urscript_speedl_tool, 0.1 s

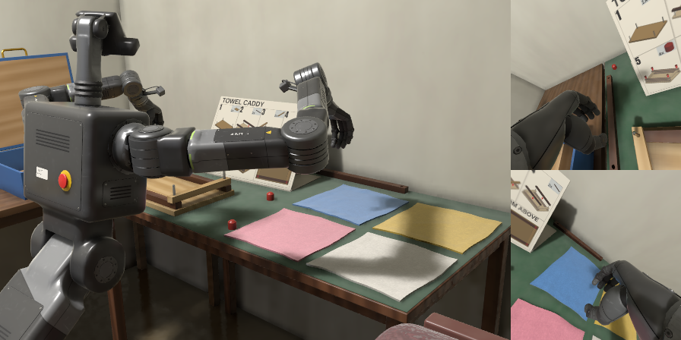R 195 376 1471, 0 100 0, 68 0 73, 39, tips 15 20 124, 21 74 125, 4 74 125, -13 74 122, -28 76 109. L -380 433 1938, 0 100 0, -32 0 -95, 37, tips 15 -21 125, 21 -73 125, 4 -73 125, -12 -74 121, -27 -75 109. Base. Camera 1349, -1 29 96, 100 3 0

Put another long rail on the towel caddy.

speedl(in_tool([0.000, 0.000, 0.000, 0.00, 0.00, 0.00]), a=5) # right
rq_move(151) # right
set_thumb([0.000, 0.000, 0.000]) # right
set_index([0.000, 0.000, 0.000]) # right
set_middle([0.000, 0.000, 0.000]) # right
set_ring([0.000, 0.000, 0.000]) # right
set_little([0.000, 0.000, 0.000]) # right
speedl(in_tool([-0.003, -0.050, 0.008, 0.03, -0.01, -0.69]), a=5) # left
rq_move(155) # left
set_thumb([0.000, 0.000, 0.000]) # left
set_index([0.000, 0.000, 0.000]) # left
set_middle([0.000, 0.000, 0.000]) # left
set_ring([0.000, 0.000, 0.000]) # left
set_little([0.000, 0.000, 0.000]) # left
set_base([0.000, 0.000, 0.00])
